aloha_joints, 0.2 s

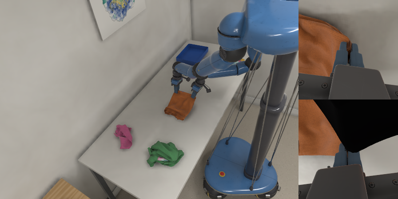R joints -31 -9 97 -3 -69 34, 405 -35 887, 31 12 -94, -2 -99 -14, 6. L joints -32 38 33 -9 -73 34, 551 -39 883, 5 14 -99, -1 -99 -14, 8. Torso joints 843. Base. Camera -164 1108 2086, 49 -55 -68, -83 -54 -16
[-0.555, 0.662, 0.577, -0.151, -1.268, 0.587, 0.09, -0.541, -0.154, 1.699, -0.057, -1.208, 0.591, 0.06, 0.843, 0.000, 0.000, 0.000]

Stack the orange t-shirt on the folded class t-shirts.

[-0.556, 0.658, 0.589, -0.151, -1.275, 0.586, 0.08, -0.542, -0.154, 1.704, -0.058, -1.212, 0.592, 0.03, 0.842, 0.000, 0.000, 0.001]
